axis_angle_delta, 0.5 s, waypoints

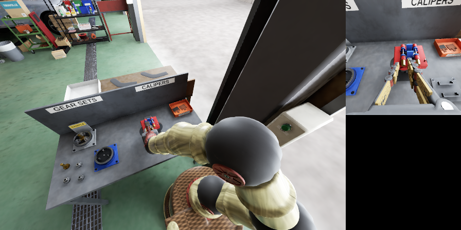R 503 194 227, 76 5 -65, 6 -100 0, 26. Camera 48 170 931, 58 -20 -79, -32 -95 0

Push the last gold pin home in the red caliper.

position: -6.3 -2.4 8.2; rotation: -0.76 -0.48 0.44 0.3; gripper: 7.9
